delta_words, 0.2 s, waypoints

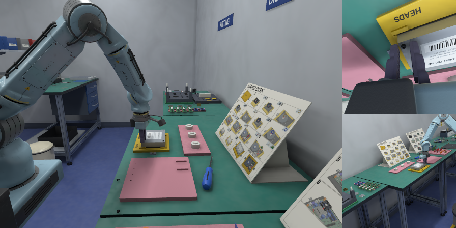R -121 346 789, 1 100 0, 12 -1 99, 16. Base. Camera 1219, 0 29 96, 100 0 0

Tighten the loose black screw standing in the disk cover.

R right 2 down 1 away 1 ccw 15
